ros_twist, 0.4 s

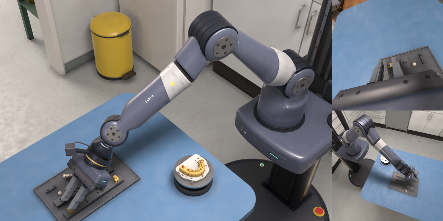R 763 -117 63, 73 3 -68, 3 -100 -1, 24. Base. Camera 985 540 1061, -45 -54 -72, -77 64 0

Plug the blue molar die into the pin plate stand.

twist: {linear: {x: 0.000, y: 0.002, z: -0.055}, angular: {x: 0.00, y: 0.00, z: 0.00}}
gripper: {position: 0.024}
cmd_vel: {linear: {x: 0.000, y: 0.000}, angular: {z: 0.000}}
